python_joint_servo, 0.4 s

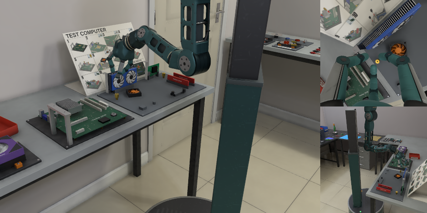R joints 36 -12 118 27 -48 142, 409 -183 119, 36 -19 -91, -92 11 -39, 29, tips 0 -23 152, 20 11 152, -19 11 151. Torso joints 777. Base. Camera -83 1042 579, 21 -88 -43, -97 -25 2
arm.servo_j([0.629, -0.212, 2.061, 0.469, -0.836, 2.483])
arm.gripper.move(0.029)
arm.move_thumb(0.000, -0.023, 0.152)
arm.move_index(0.020, 0.011, 0.152)
arm.move_middle(-0.019, 0.011, 0.151)
torso.move(0.777)
base.move(0.000, 0.000, 0.000)

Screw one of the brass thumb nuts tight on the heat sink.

arm.servo_j([0.861, -0.135, 2.029, 0.395, -0.871, 2.566])
arm.gripper.move(0.024)
arm.move_thumb(0.000, -0.022, 0.153)
arm.move_index(0.019, 0.011, 0.153)
arm.move_middle(-0.020, 0.011, 0.153)
